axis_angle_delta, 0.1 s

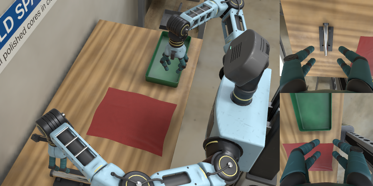R 321 -241 169, 0 0 -100, -100 0 0, 31, tips 19 -24 131, 19 24 131, -19 24 131, -19 -23 131. L 561 298 179, 0 0 -100, 9 -100 0, 60, tips 19 38 131, 19 -38 131, -19 -38 131, -19 38 131. Base. Camera 171 681 1156, 19 -59 -79, -95 -31 0

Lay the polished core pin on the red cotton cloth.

right position: 0.0 0.1 -2.2; rotation: 0.72 -0.68 -0.13 0.1; thumb: 0.0 0.0 0.0; index: 0.0 0.0 0.0; middle: 0.0 0.0 0.0; ring: 0.0 0.0 0.0
left position: 0.0 0.1 -2.1; rotation: -0.67 -0.56 -0.49 0.1; gripper: 6.0; thumb: 0.0 0.0 0.0; index: 0.0 0.1 0.0; middle: 0.0 0.1 0.0; ring: 0.0 0.0 0.0
base: 0.0 0.0 0.0
